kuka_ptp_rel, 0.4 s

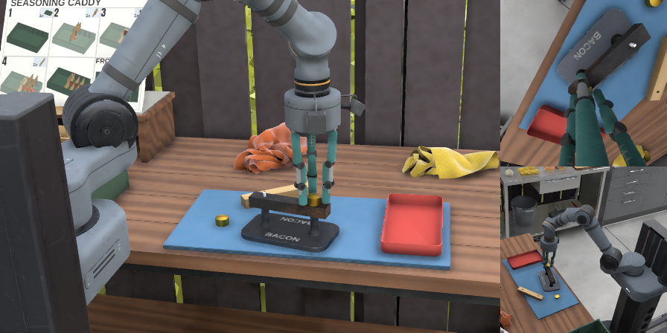R joints 9 44 33 100 -15 55 126, 444 -326 104, 0 0 -100, 23 97 0, 34. Torso joints 785. Camera -795 -570 674, 89 26 -37, 26 -96 -5

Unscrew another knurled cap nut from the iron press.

PTP_REL {A1 0.83, A2 -1.15, A3 -0.35, A4 0.65, A5 0.10, A6 -0.43, A7 14.02}
GRIP(22.7)
